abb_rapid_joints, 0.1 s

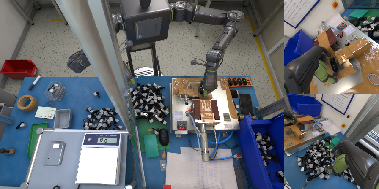R joints 69 53 -35 126 77 -94 58, 422 -168 246, -4 30 -95, 99 15 1, 34, tips 15 13 125, 15 80 126, 7 44 74, -10 40 66, -21 39 60. L joints 100 57 -98 107 72 -60 42, 531 229 132, -1 1 -100, -97 24 1, 41, tips 15 -8 117, 15 -85 117, 7 -43 74, -10 -40 66, -22 -39 59. Torso joints 445. Base. Camera 865 -196 1014, -41 7 -91, 23 97 -3
T_ROB_R: MoveAbsJ [68.5,52.8,-34.9,125.7,76.9,-94.3,58.3], vmax, fine, tool0;
T_ROB_R: g_MoveTo 34.2;
T_ROB_R: Set_thumb [15.0,13.0,124.6];
T_ROB_R: Set_index [15.2,80.2,125.6];
T_ROB_R: Set_middle [6.6,44.0,74.0];
T_ROB_R: Set_ring [-10.2,40.3,65.7];
T_ROB_R: Set_little [-21.1,39.2,59.7];
T_ROB_L: MoveAbsJ [100.0,57.3,-97.9,106.7,71.7,-60.0,41.7], vmax, fine, tool0;
T_ROB_L: g_MoveTo 40.8;
T_ROB_L: Set_thumb [15.2,-8.4,116.5];
T_ROB_L: Set_index [15.2,-84.9,117.4];
T_ROB_L: Set_middle [6.6,-43.3,73.8];
T_ROB_L: Set_ring [-10.0,-40.5,66.1];
T_ROB_L: Set_little [-21.8,-38.9,59.3];
Set_torso [444.5];
Set_base [0.0,0.0,0.0];

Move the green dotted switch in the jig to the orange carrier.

T_ROB_R: MoveAbsJ [68.5,52.8,-34.9,125.7,76.8,-94.3,58.3], vmax, fine, tool0;
T_ROB_R: g_MoveTo 34.1;
T_ROB_R: Set_thumb [15.0,13.0,124.7];
T_ROB_R: Set_index [15.3,80.1,125.6];
T_ROB_R: Set_middle [6.6,44.0,73.9];
T_ROB_R: Set_ring [-10.3,40.2,65.7];
T_ROB_R: Set_little [-20.7,39.2,59.8];
T_ROB_L: MoveAbsJ [99.7,57.0,-98.2,106.4,72.2,-60.2,41.4], vmax, fine, tool0;
T_ROB_L: g_MoveTo 36.3;
T_ROB_L: Set_thumb [15.2,-13.4,109.5];
T_ROB_L: Set_index [15.2,-79.9,110.4];
T_ROB_L: Set_ring [-10.0,-40.7,65.9];
T_ROB_L: Set_little [-21.5,-38.9,59.3];
Set_base [-0.1,-0.2,0.0];
